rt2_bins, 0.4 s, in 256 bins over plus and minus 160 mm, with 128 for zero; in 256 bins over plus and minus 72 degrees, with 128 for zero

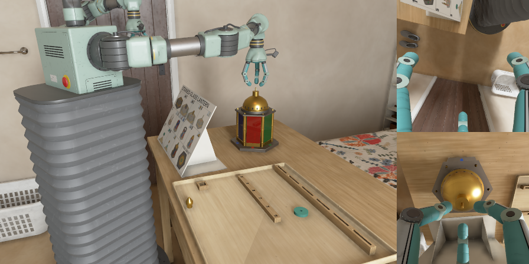R 645 -331 1073, 0 0 -100, -88 -47 0, 40, tips 0 -28 147, 24 14 147, -24 14 147. L 410 190 1204, 0 0 -100, -98 -22 0, 142, tips 0 82 147, 71 -41 147, -71 -41 147. Base. Camera -514 -1110 1371, 67 66 -35, 69 -72 -4

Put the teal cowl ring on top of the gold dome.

0 84 79 107 128 128 128 160 128 123 128 132 130 128 123 130 128 128 128 128 128 128 128 0 128 128 128 128 128 128 128 128 128 128 128 128
